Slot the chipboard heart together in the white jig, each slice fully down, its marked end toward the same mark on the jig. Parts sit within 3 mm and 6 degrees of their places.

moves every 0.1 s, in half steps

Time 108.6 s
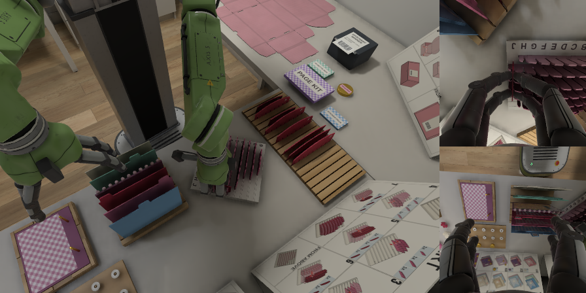C559 R442606292500600500579500562126t518426647i518574647m482574647r482426647e416558364 L505651311510599497521501598000t519508646i518492646m482492646r482508646e492560384

L500494503t500502499i500498499m500498499r500502499
L500490503t500505500i500494500m500495500r500505500
L501486504t500507501m500494501r500506501
L501484504t500505501
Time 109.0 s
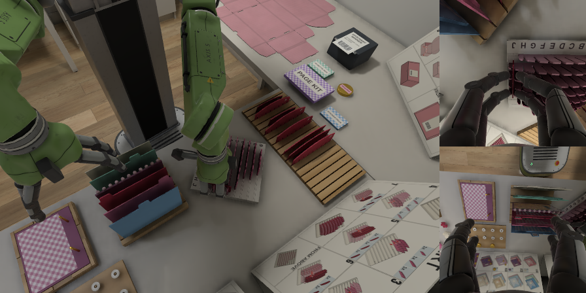C559 R442606292500600500579500562126t518426647i518574647m482574647r482426647e416558364 L505649311510599497521501598011t519514646i518487646m482487646r482513646e492560385

L501480504t500499501i500502501m500501501r500499501
L505470512t500496499i500506498m500506498r500494498e500510516
L510460521500502500500t500486494i500521490m500521490r500479490e502518530
L521460540500516500500t499500500i500502500m500501500r500499500
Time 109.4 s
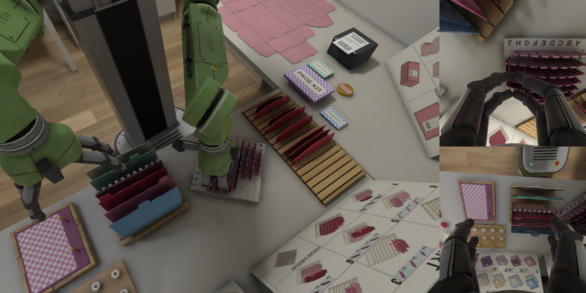C559 R442606292500600500579500562126t518426647i518574647m482574647r482426647e416558364 L506642313510599497523501597000t519508644i518495643m482494643r482506643e492562390

L531462558502532499500t500492497i500512495m500512495r500489495
L541474576503552500500t500504503i500494504m500495503r500505503
L547486586503566500500t500499500i500501499m500503499r500498499
L548494588503574497500t500503502i500494502m500495502r500504502
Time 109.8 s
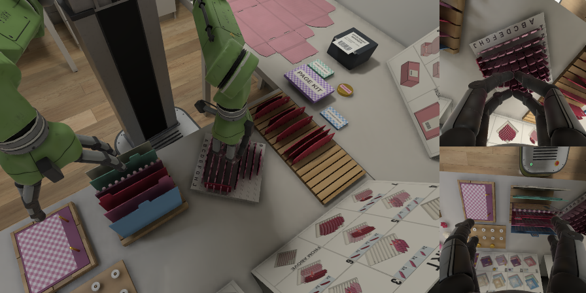C559 R442606293500600500579500562126t518426647i518574647m482574647r482426647e416557364 L515637329508599493560500580000t518509646i518494645m482493645r482508645e494570407

L547494583503580497500
L543496579505580496500
L541498576503580497500r500502501
L541498573502580496500i500499501
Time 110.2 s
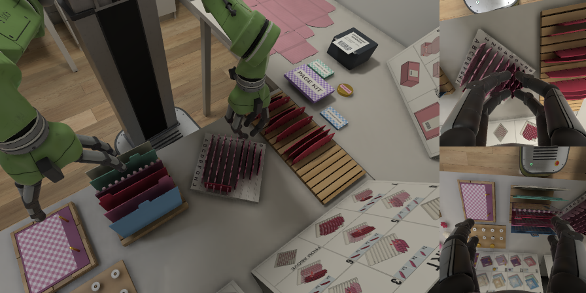C559 R442606293500600500579500562126t518426647i518574647m482574647r482426647e416557364 L523636344506599491592498539005t518511647i518490646m482489646r482510646e494576423

L539500574502580496500
L538502573502580496500
L540504571502580496500
L542506574500578497500
